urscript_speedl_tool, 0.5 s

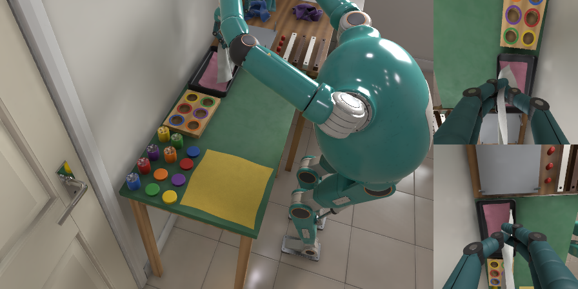R 98 770 1362, -4 100 2, 95 5 -32, 0, tips 0 0 145, 12 1 146, -12 3 146. L 36 777 1172, -4 100 1, -94 -5 33, 0, tips 0 0 143, 12 -4 147, -12 -4 147. Base. Camera 1009, 1 76 65, 100 -1 0

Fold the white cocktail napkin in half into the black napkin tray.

speedl(in_tool([0.000, -0.028, 0.045, 0.05, 0.00, 0.00]), a=5) # right
rq_move(255) # right
set_thumb([0.000, 0.000, 0.000]) # right
set_index([0.000, 0.000, 0.000]) # right
set_middle([0.000, 0.000, 0.000]) # right
speedl(in_tool([0.000, 0.009, 0.055, 0.00, 0.00, 0.00]), a=5) # left
rq_move(255) # left
set_thumb([0.000, 0.000, 0.000]) # left
set_index([0.000, 0.000, 0.000]) # left
set_middle([0.000, 0.000, 0.000]) # left
set_base([0.000, 0.000, 0.000])
